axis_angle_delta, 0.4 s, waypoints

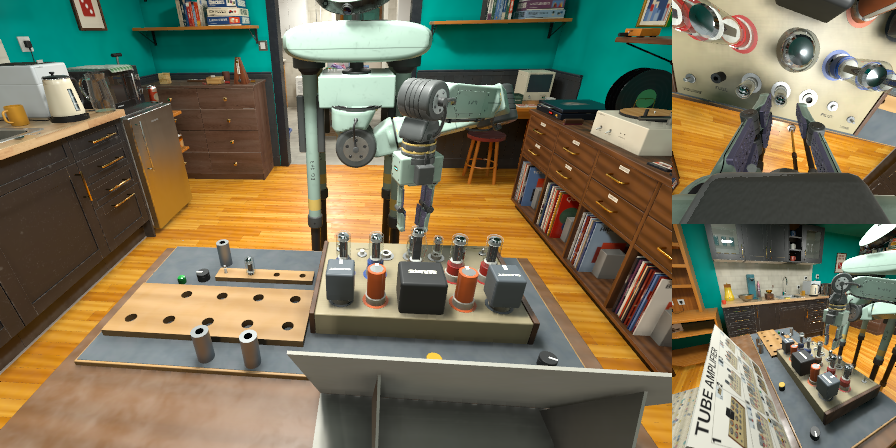R 540 113 157, 0 0 -100, 22 -98 0, 32. Base. Camera 1203 -14 514, -88 -4 -48, -4 100 -2

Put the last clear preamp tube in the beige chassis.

position: 0.4 -14.3 1.2; rotation: 0.27 0.94 -0.21 0.1
base: 0.0 0.0 0.0
